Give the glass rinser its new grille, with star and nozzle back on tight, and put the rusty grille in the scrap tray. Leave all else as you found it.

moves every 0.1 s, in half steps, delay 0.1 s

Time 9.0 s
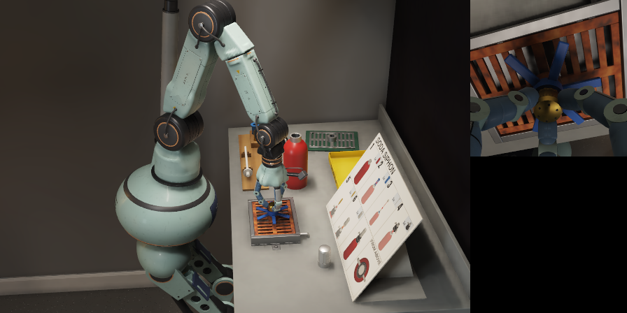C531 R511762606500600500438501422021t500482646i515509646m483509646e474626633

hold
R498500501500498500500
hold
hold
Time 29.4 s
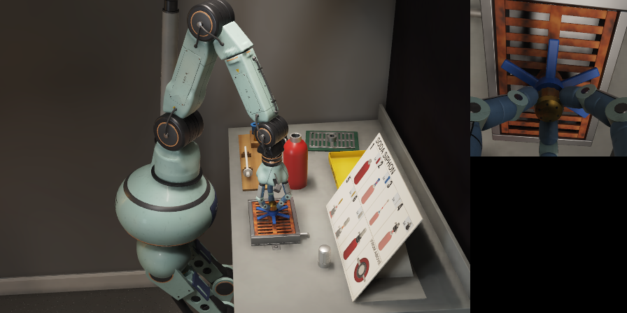C531 R511761606500600500408500538023t500481647i517510647m483510646e473626633

R500500500500414500500t500520490i478487486m523487486
R498500501500396500500
R498498501500392500500
R498498501500390500500
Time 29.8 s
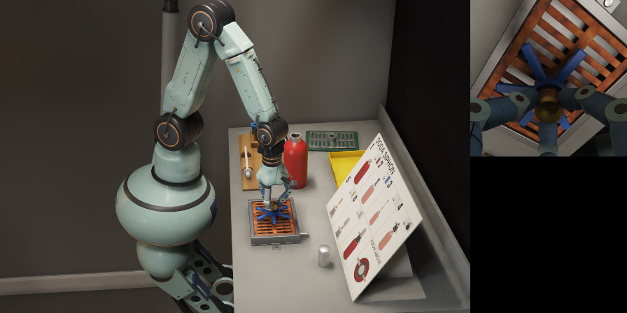C531 R511761606500600500403500475020t500483646i515509646m483509646e473626633

R498498501500392500500
R498498501500392500500
R498498499500392500500
R499498498501392502500
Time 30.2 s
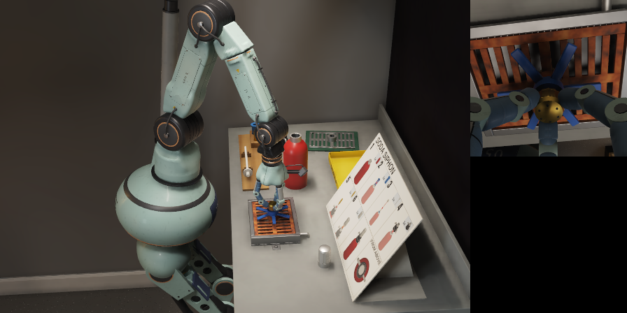C531 R511761606500600500452500412020t500482646i515509646m484509646e473626633

R499500498501390502500
R499500498502390499500
R499498498502390499500
R499498498500394500500
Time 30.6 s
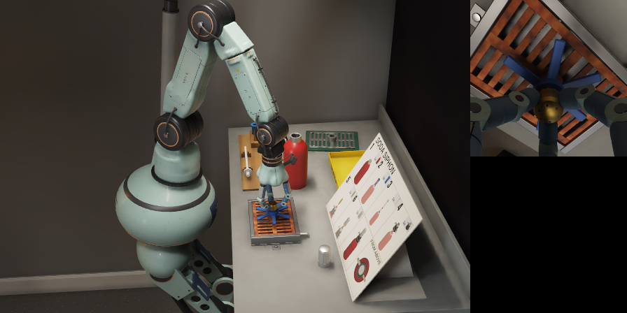C531 R511761606500600500532500405020t500482646i516509646m484509646e473626633

R499500498500390500500
R499500498500392500500
R499498498500394500500
R499500498500390500500
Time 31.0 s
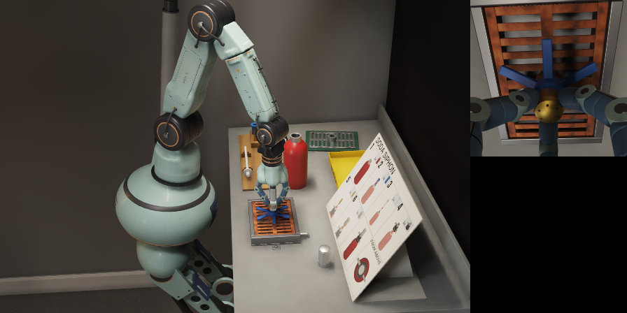C531 R511761606500600500591500459020t500483646i516509646m484509646e473626633

R501500498500392500500
R502498499500390500500
R502500499500390500500
R501500498500392500500
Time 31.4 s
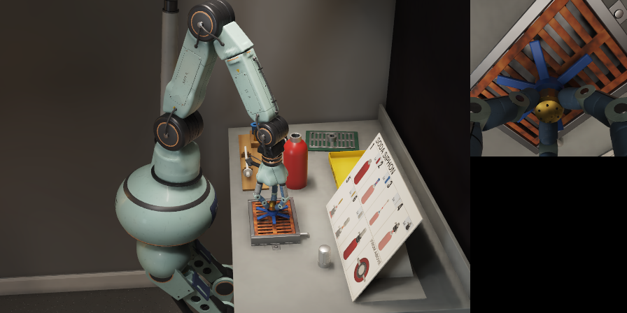C531 R511761606500600500592500539020t500483646i516509646m484509646e473626633

R502500499500392500500
R502500499502392499500
R500500500502394499500
R500500500500390500500
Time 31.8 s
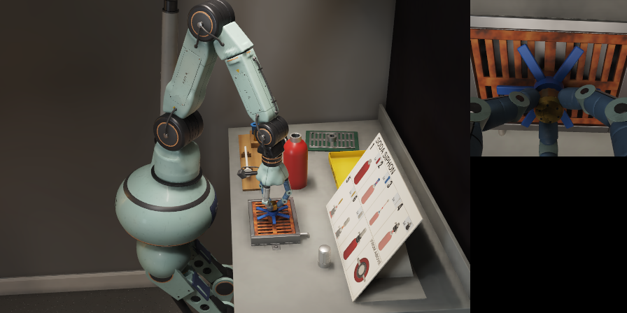C531 R511761606500600500534500594020t500483646i516509646m484509646e473626633

R500500500500392500500t500514493i484489490m517490490
R500500500500392500500t500505498i494496497m506497497
R500500500500400500500t500499500i501501500m499501500
R500500500500438500500t500497500i503502500m498501500
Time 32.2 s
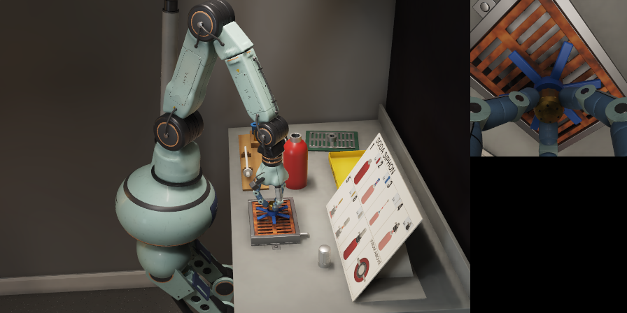C531 R511761606500600500454500589022t500482646i516510646m483510646e473626633

R500500500500478500500t500495500i504502500m496502500
Rt500493500i506502500m495503500
Ri504502500m496503500
Rt500497500m498502501
